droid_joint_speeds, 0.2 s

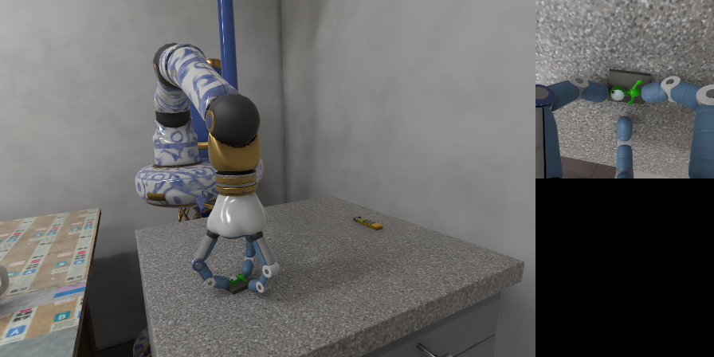R joints -37 69 15 50 -16 63 -76, 518 428 9, 0 -1 -100, -59 81 -1, 39, tips 0 -28 132, 24 14 132, -24 14 132. Torso joints 529. Camera 919 624 264, -92 -33 -20, -33 94 -4

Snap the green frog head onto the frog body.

[0.00, 0.00, 0.00, 0.00, 0.00, 0.00, 0.00, 0.76, 0.000, 0.021, 0.000, -0.015, -0.011, 0.000, 0.021, -0.010, 0.000, 0.000]
